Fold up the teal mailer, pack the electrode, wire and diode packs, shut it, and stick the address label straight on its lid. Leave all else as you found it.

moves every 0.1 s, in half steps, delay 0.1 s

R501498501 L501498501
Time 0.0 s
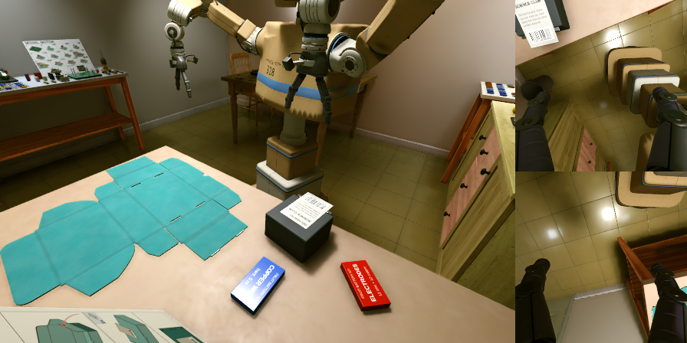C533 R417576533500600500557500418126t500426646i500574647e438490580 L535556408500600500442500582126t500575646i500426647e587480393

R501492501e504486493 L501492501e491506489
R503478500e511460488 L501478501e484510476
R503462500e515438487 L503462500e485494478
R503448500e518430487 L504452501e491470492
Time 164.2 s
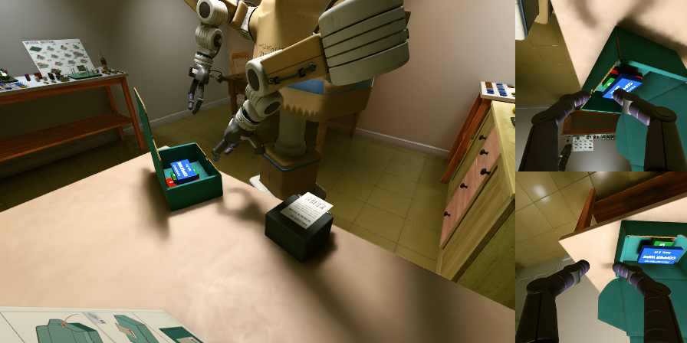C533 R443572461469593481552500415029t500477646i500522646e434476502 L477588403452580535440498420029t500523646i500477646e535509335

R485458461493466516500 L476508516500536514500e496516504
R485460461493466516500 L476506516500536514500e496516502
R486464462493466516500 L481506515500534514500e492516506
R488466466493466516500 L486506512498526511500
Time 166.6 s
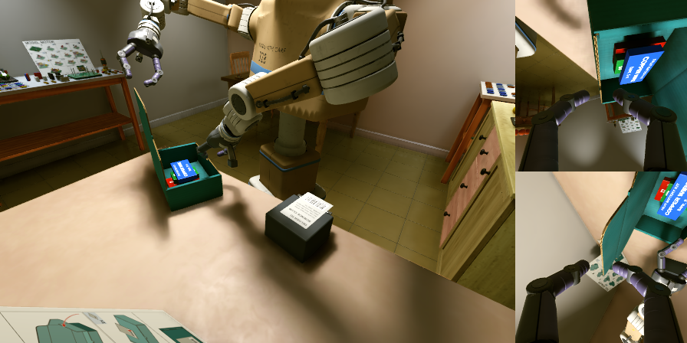C533 R421539419500561421578550539029t500477646i500522646e426490530 L469591409458574553414486451029t500523646i500477646e533514336

hold
R503498503499500501500
R503498503
hold
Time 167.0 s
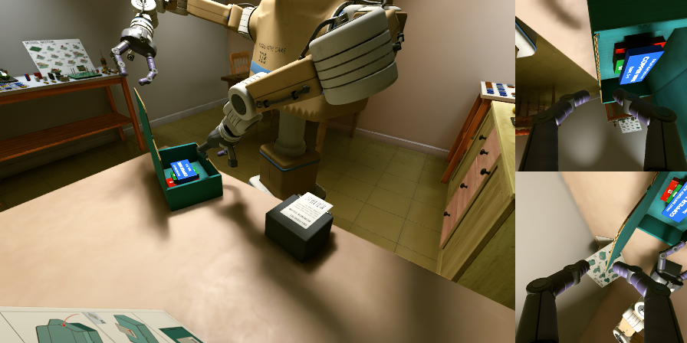C533 R420538417503560420574553543029t500477646i500522646e426490529 L469591409458573553414486451029t500523646i500477646e533514335

hold
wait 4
R512522484499500501500 L495524514
R522544468499500504500t500504500i500495500 L487548526t500496500i500504500
R520542472497500506500 L487544523
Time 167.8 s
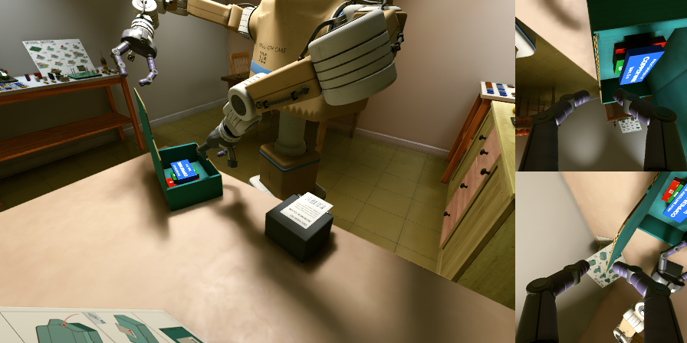C533 R420539416503560420573553542029t500477646i500522646e425491528 L469593410458573553414486451029t500523646i500477646e532516336

R515524484t500504500i500495500 L492524514i500504500
R512514493497500503500t500504500i500495500 L498512511t500496500i500504500
R508508497496500504500t500504500i500495500 L502508507i500504500
R507506498t500504500i500495500 L500506506t500496500i500504500
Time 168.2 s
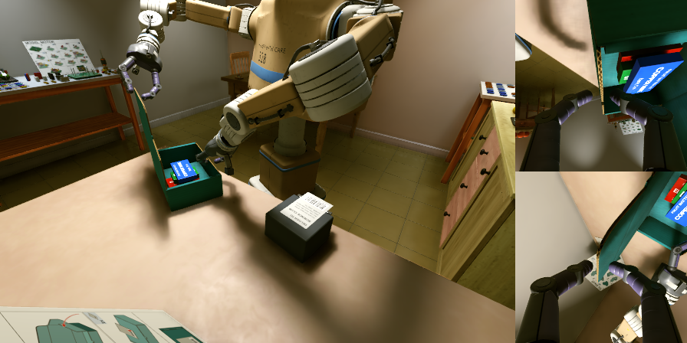C533 R423547411501559419572556542019t500482646i500517647e424495523 L466600413458573553414486451021t500519645i500482646e528521339

R506506500499500504500t500504500i500495500 L499504504t500496500i500504500
R506506497499500504500t500504500i500495500 L499504504i500504500
R506506497497500503500t500505500i500495500 L499506504t500496500i500504500
R507506498497500503500t500505500i500495500 L499506504t500496500i500505500
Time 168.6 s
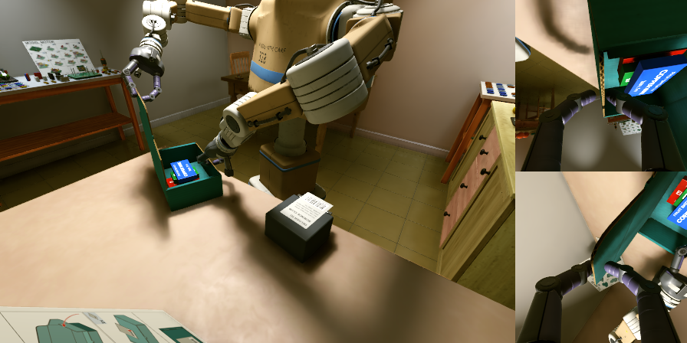C533 R424548411499558418570559541008t500487646i500511647e424497523 L466602414458574553414486451011t500514645i500486646e527523340

R506506500499500504500t500505498i500493497 L502504504i500505500
R506506500t500517491i500476487 Lt500496500i500505500
Rt500528483i500463474e500500494 L501500501t500501500i500505500
Rt500530480i500460469 Lt500498499i500504498
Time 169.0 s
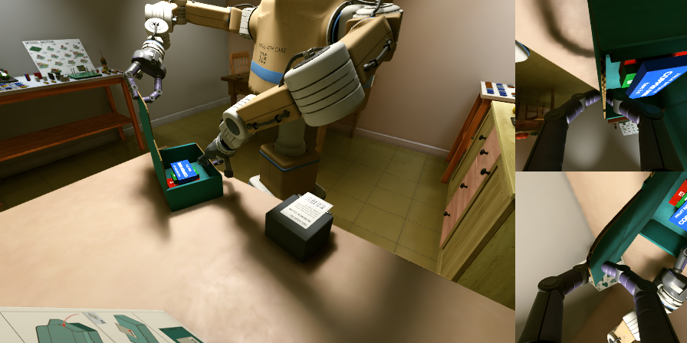C533 R425549410498556417569561540003t500489646i500508646e424498523 L465603415458573553414486451002t500511646i500492647e527524341

Rt500530481i500460469 Lt500487493i500519489
Lt500474485i500532477
Rt500528482 Lt500469481i500538471
R509502505495500506500 Lt500471482i500537472
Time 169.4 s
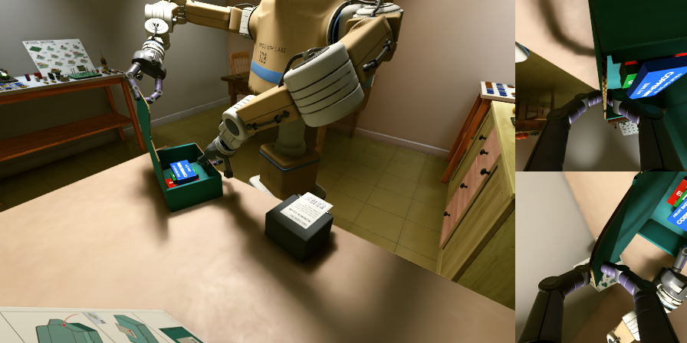C533 R425550410499557418569560540000t500491644i500507646e424498522 L465604415458573553414486451000t500509645i500496645e526524341

R526506516485496516500
R541510527480494525500 L501498501
R546512530475494529500 L501500501
R546514527475494529500
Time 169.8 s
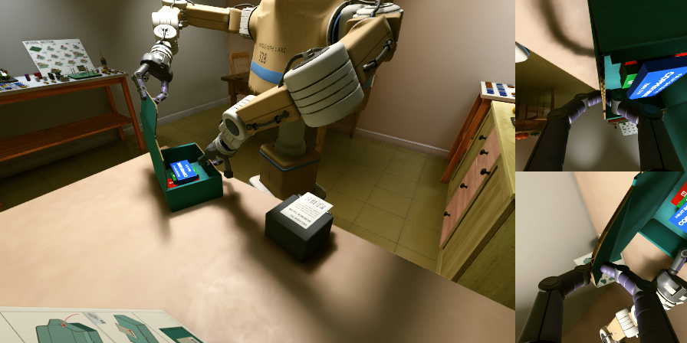C533 R430550412496549413562569537000t500491645i500506645e423502527 L465604415458573553414486451000t500508645i500496645e526524341

R545516525477496530500e502562530
R543518524478498532500
R539518523478498532500
R537520521478500535500
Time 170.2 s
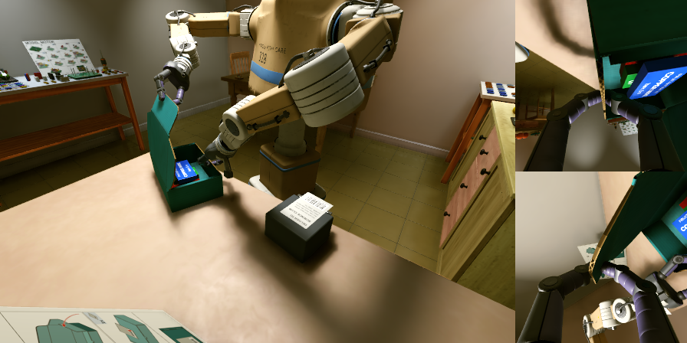C533 R439553418490534406544586526000t500491645i500506645e424514534 L465604415458573553414486451000t500508645i500496644e526524341

R530518517478500535500
R523516513477500536500
R512514508477500536500
R503516503477502536500
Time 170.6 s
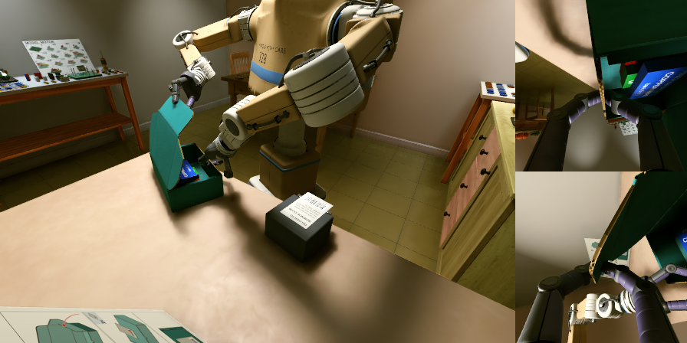C533 R445557421485517403522597514000t500491645i500506645e428532537 L465604415458573553414486451000t500508645i500496645e526524341

R497522500477502536500e524554489
R494530497480500533500e522546485
R489538495484500526500e521540484
R484544491489502517500e518536481
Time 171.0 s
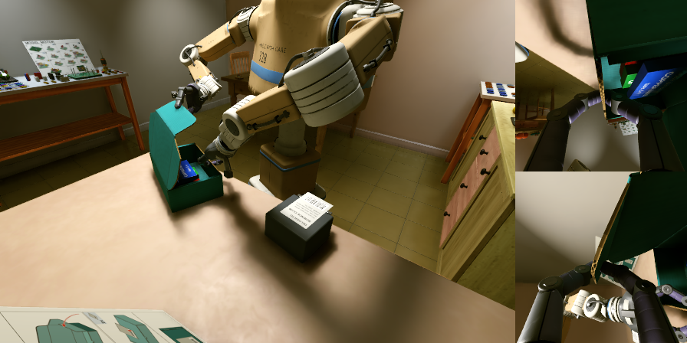C533 R445561421483499401498600499000t500491644i500505645e433544536 L465604415458573553414486451000t500508645i500496645e526524341

R480546489493502513500i500463472e513528480
R476544488495500509500
R470540485496500507500
R478526491501500499500t500515493i500477486
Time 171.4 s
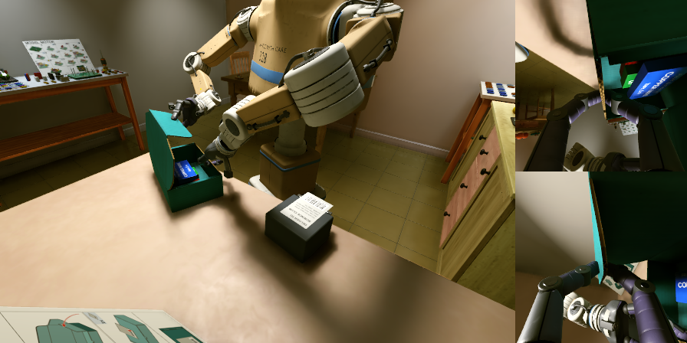C533 R441568419483491402488599493000t500492643i500505645e436550532 L465604415458573553414486451000t500508645i500496645e526524341

R502500504512500481500t500501500i500497499
R520478513520500470500t500498500i500501499
R525466515522500465500t500496500i500503499
R519462512522500465500t500490500i500511499 Lt500483491i500522487
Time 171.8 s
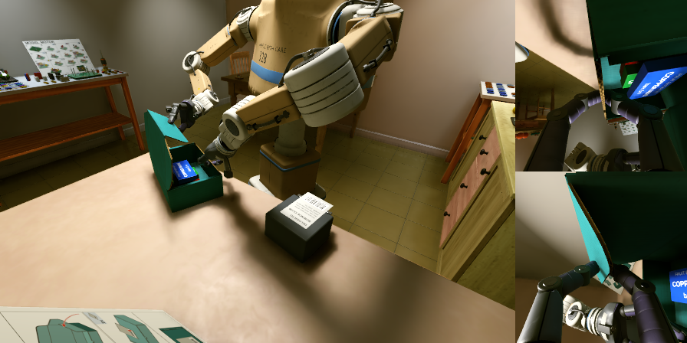C533 R440570418483497402496600498000t500490644i500507647e435548533 L465604415458573553414486451000t500508645i500496645e526524341

R509460505520500467500t500485501i500517500 Lt500498499i500503499
R501458501520500467500t500485501i500513501e469430504 Lt500502500i500498500
R499460501519498465500t500489501e468418502 L503500500t500504500i500497500
R500466508517498467500t500499501e475418506 Lt500509500i500489500
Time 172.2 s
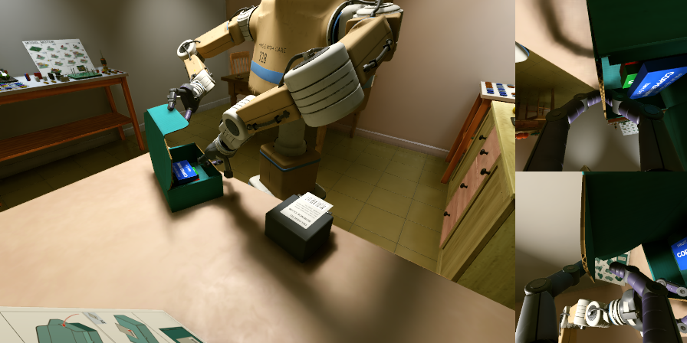C533 R441563419484516403522597513029t500475645i500520646e429537537 L465604415458573553414486451000t500510645i500494645e526524341

R501470520520500467500t500505501 Lt500515500i500482501
R500472538520500467500 L505484494t500510501i500486502
R499472562520500467500i500501500 L514460483e515466484
R497476571519502465500 L520440470e530452474
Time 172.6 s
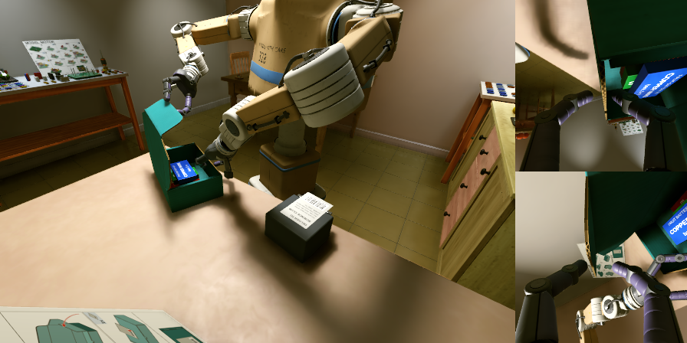C533 R441557424490532406544586525030t500475646i500522646e426520541 L466603414458574553414486451027t500523645i500480646e527523340

R488486565516506466500 L523436464e540454472
R478496553514510467500 L518442448504498501500e553460470
R469502542512514467500 L512448423510494501500e567468470
R463506537510518466500 L510452402513492498500e574472471
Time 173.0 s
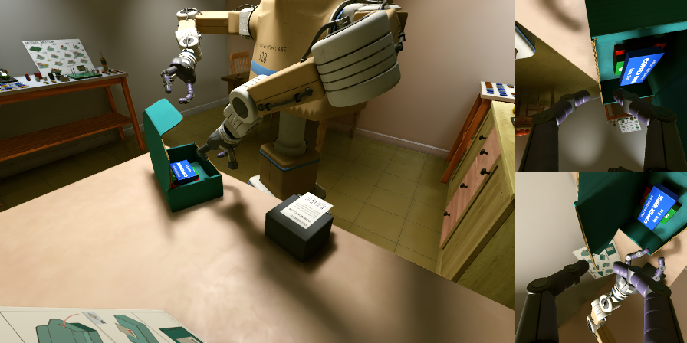C533 R439554436495543410562572531030t500476646i500523646e430509554 L469592408457573553414486450030t500524646i500477647e536514334

R464506535509518467500 L508456398514494500500
R464508535510518469500 L505458404513492501500
R464510532510516469500 L499460414511486500500
R464516524509516470500 L492466427508482500500
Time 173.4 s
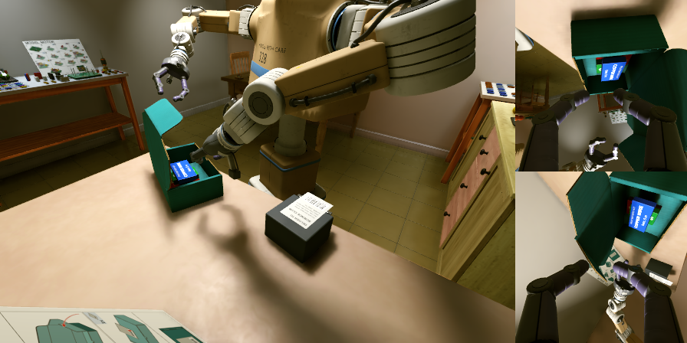C533 R430557445496552415583549525030t500476646i500523646e433507560 L471581385453567557418491444030t500524646i500477647e552509329

R465522514509516473500 L484474444507476498500
R466526507509516476500 L479478455506472497500
R468528505506514476500 L477478457506470497500
R469528507506514476500 L479478458504468498500
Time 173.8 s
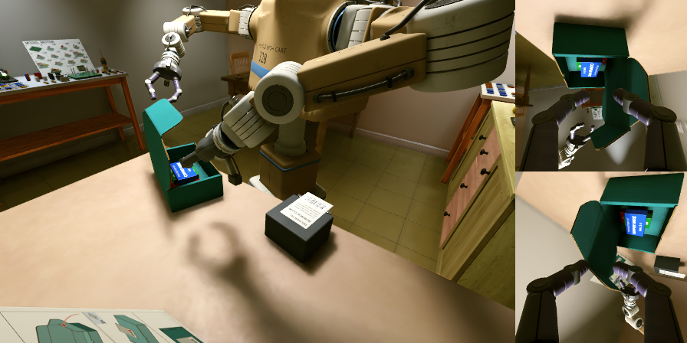C533 R422562449497558419594529517030t500476646i500523646e433507560 L467576371445565553429496430030t500524646i500477647e558508328

R469526507506514476500 L479480458504468498500
R469526504508514474500 L483482468504476498500
R468528505509516476500e486496474 L492490485503488500500
R473522505506512481500
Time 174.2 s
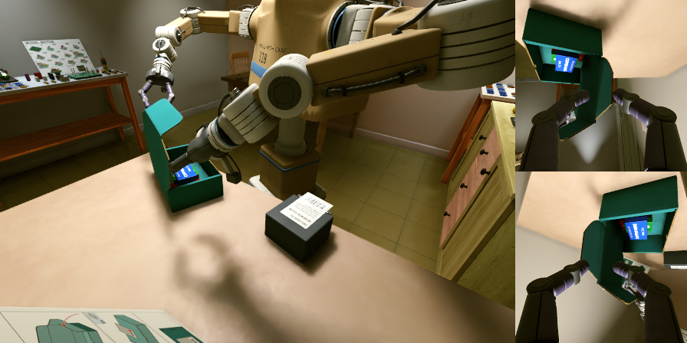C533 R416567450500561421599512510030t500476646i500523646e431508557 L463572363436564543444499417030t500524646i500477647e561508328

R486510503503506491500 L501498501
hold
hold
R504496501500500500500
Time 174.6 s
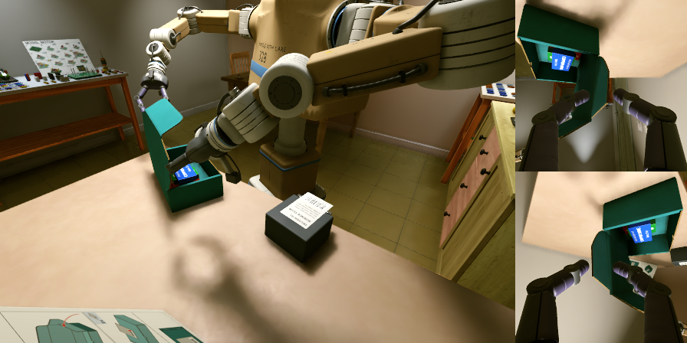C533 R411572451502564423600500503030t500476646i500523646e430508554 L462572362435564541446500416030t500524646i500477647e561507328

R498498487 L490500505500498500500
R487504464500498500500 L466508512500496500500
R487510447500496500500 L454514523500496500500t500495500i500505500
R498514449 L461514530
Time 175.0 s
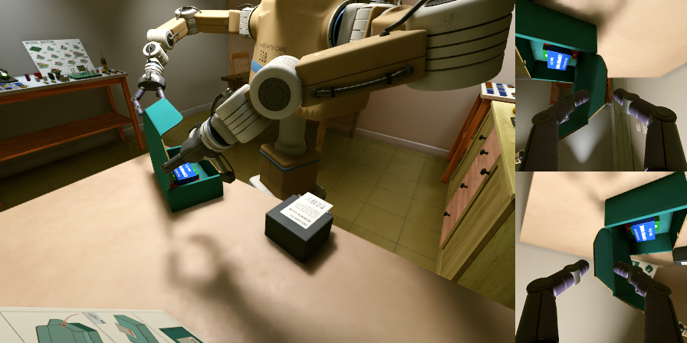C533 R409573445503564423600500504030t500476646i500523646e428508550 L457573364434564540448500415030t500524646i500477647e557508328

R509510462t500506500i500496500 L477508528t500495500i500505500
R511504477 L491502519t500495500i500505500
R508500488t500506499i500496500 Lt500495500i500505500
Rt500506500i500496500 L500498506t500495500i500505500
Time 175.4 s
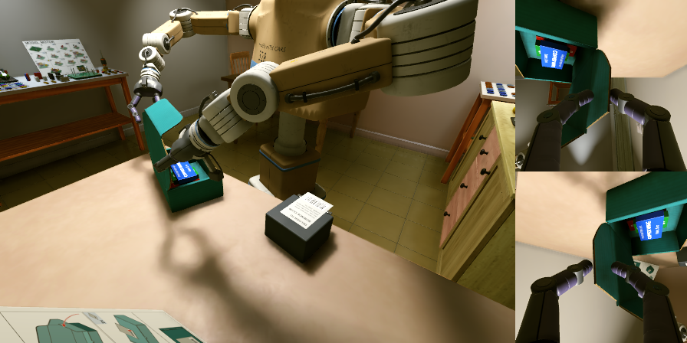C533 R410575438504564424600500505022t500482646i500520646e425510542 L452575368434564540448500414016t500517646i500484647e550510329

R504498498t500505500i500496500 L499500504t500495500i500506500e487492502
R504498498t500505500i500496500 L499500504t500495500i500506500e487492502
R504498498t500505500i500496500 L500496506t500495500i500506500e493500502
R503498497t500505500i500496500 L500496506t500495500i500506500
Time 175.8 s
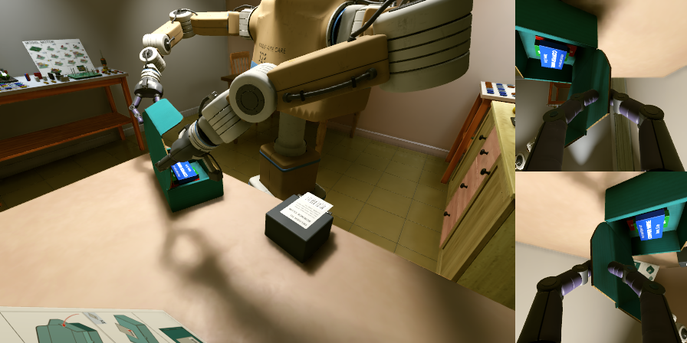C533 R411575437504564424600500505011t500488646i500516646e425510541 L451575369434564540448500414004t500511646i500490647e549509330

R504498498t500505500i500496500 L503498508500492500500t500496498i500508496
R504498498t500505500i500495500 L510500512500478500500t500484491i500525485
R508498500500506500500i500495500 L516500518500466503500t500474483i500538472
R517500505497522500500t500505497i500493497 L519500521502462504500t500470480i500541468
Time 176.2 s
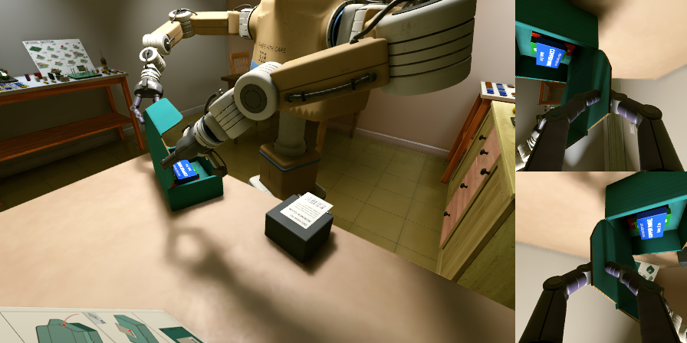C533 R411575436503564423600500504003t500493647i500512647e425510541 L452576370430564533458500409000t500509645i500493646e550510329

R523500508497534500500t500517490i500477487 L516500524502462504500
R527500506497538500500t500527482i500463475e502506507 L514500526502462504500
R527500503496538502500t500530479i500460470 L512500531502460507500t500472482i500540469
R531500502494540503500 L510500536502460507500
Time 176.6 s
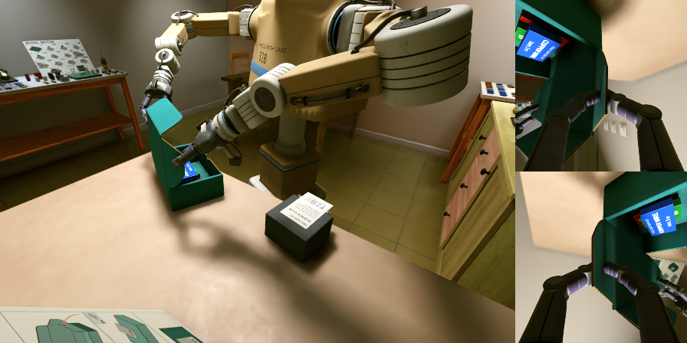C533 R415576437485563424598500480000t500495645i500509645e426512544 L455576375422561512484500401000t500507644i500494645e551513329

R534500496493538502500t500528481i500461471 L504500542500466508500e434518521
R541500489492538503500i500461472 L496500548499472513500
R538500483492532503500 L493502551500484514500
R533498479492522503500 L501506540500494514500
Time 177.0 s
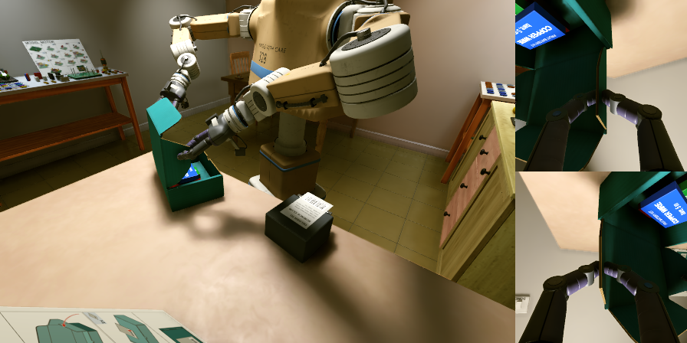C533 R420577437465560428590500457000t500496644i500508645e425515539 L456576381417556495506500400000t500506644i500494645e540518333

R528498476493514504500 L509508528499500513500
R529500478492508506500 L515510516498502511500t500475485i500541468e512584522
R531504485489502506500t500526483i500460470 L519520512498504514500
R535510495486498506500e520578511 L524530512496504519500
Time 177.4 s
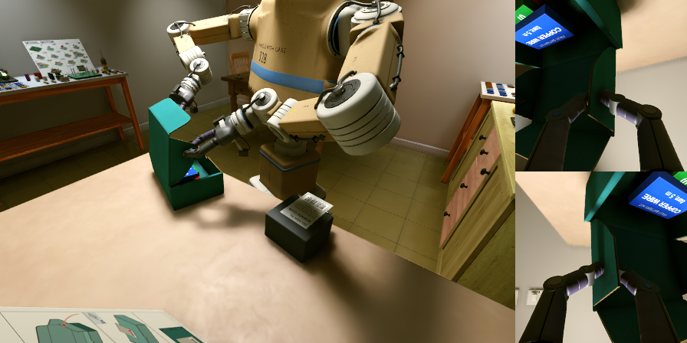C533 R426577433453554430583500445000t500497643i500510646e424521531 L458579387413549493509502400000t500505643i500493646e539533337

R533518506488496507500e533602514 L527538512495504520500
R530528512485494510500t500525485i500458468e547614520 L527544515495508517500e543562524
R529534516483494512500 L526548513495510514500t500476486i500542466e551546515
R528540520483492512500 L520546511496508510500
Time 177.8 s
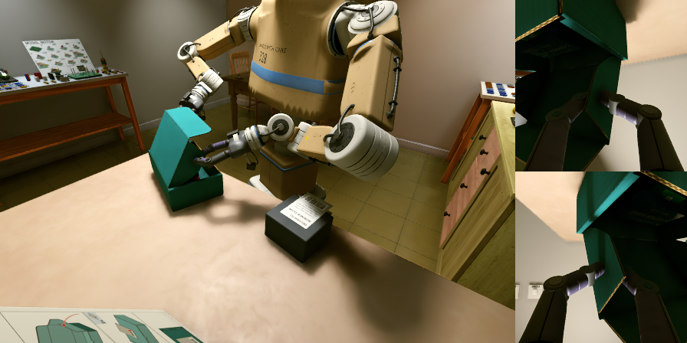C533 R431581435452546425584499446000t500497643i500510646e431541535 L463585389408539494507502400000t500505643i500493647e547550343

R523546519485490510500 L513542509497508509500
R517542514489492509500 L510542510499508507500
R516534507493492504500t500522486i500457466 L509538508499508504500
R514532502494492503500 L509528505t500478487i500543465
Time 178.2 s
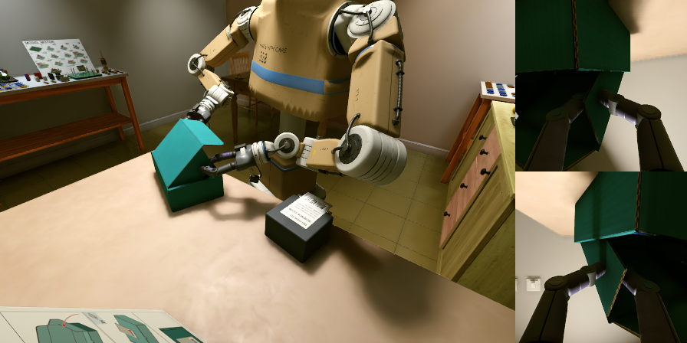C533 R436591439453534419587500450000t500499643i500511647e439552539 L466593390405530498502501400000t500504642i500492647e553555345

R511528502494494503500
R510520501
hold
hold
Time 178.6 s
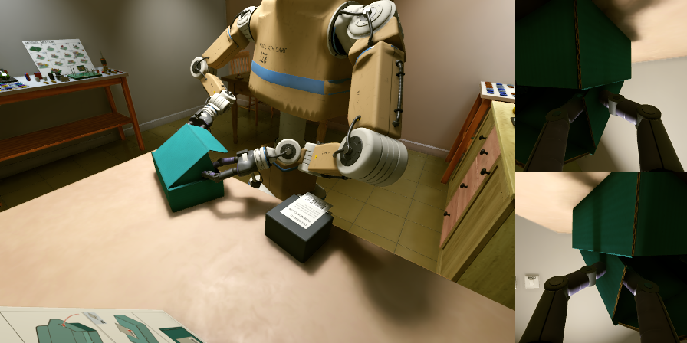C533 R436595440454529416588500452000t500499643i500511647e441555540 L467596390405530499501500400000t500504642i500492647e554556346

Rt500520488i500459468 L499496504t500480489i500542467
Rt500510495i500477488 Lt500490495i500523487
Rt500499500i500500501 Lt500501500i500500501
Rt500498500i500502500 Lt500502500i500498500
Rt500496500i500504499 Lt500504500i500496499
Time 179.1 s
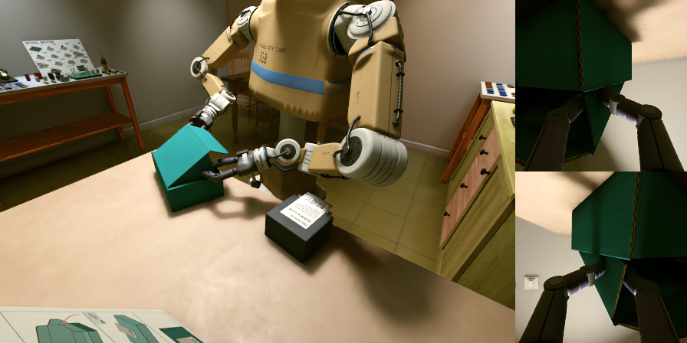C533 R437595440454530416588500452000t500498643i500512647e441555540 L467596391405530499501500400000t500505643i500491648e553556346

Lt500503500
hold
Rt500499500i500501500
Rt500499500 Lt500500499i500499500
